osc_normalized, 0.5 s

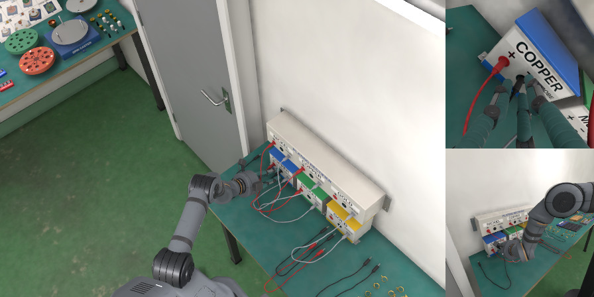R 447 -552 861, 0 -88 -47, 0 -47 88, 25. Base. Camera -430 100 2564, 53 -27 -80, -60 -79 -14

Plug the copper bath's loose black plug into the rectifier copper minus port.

[-0.030, 0.301, 0.143, 0.000, 0.000, 0.000, 0.61, 0.000, 0.000, 0.000]
